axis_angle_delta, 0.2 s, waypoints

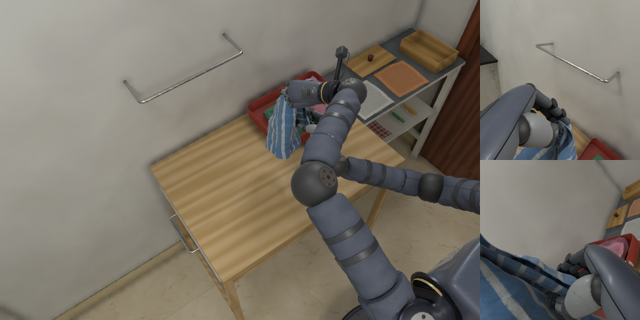R 727 8 1120, 92 37 -9, 37 -93 0, 21, tips 14 29 124, 21 65 125, 4 65 126, -13 65 122, -28 67 109. L 724 34 1271, 70 -26 -67, -44 -89 -10, 0, tips 10 -52 120, 22 -54 125, 4 -60 127, -11 -45 119, -28 -52 109. Base. Camera 43 551 2099, 53 -24 -81, -51 -86 -8

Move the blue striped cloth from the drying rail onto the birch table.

right position: -0.2 -0.1 -0.2; rotation: 0.00 0.01 -1.00 4.1; gripper: 2.1; thumb: 0.0 0.1 0.0; index: 0.0 0.0 0.0; middle: 0.0 0.0 0.0; ring: 0.0 0.0 0.0; little: 0.0 0.0 0.0
left position: 0.0 0.0 0.0; rotation: 0.02 -0.10 -0.99 0.5; thumb: 1.0 -3.1 -2.1; index: -0.3 2.3 -1.2; middle: 0.1 1.6 -0.7; ring: 0.0 -0.1 0.1; little: 0.1 -0.1 -0.1
base: 0.0 0.0 0.1
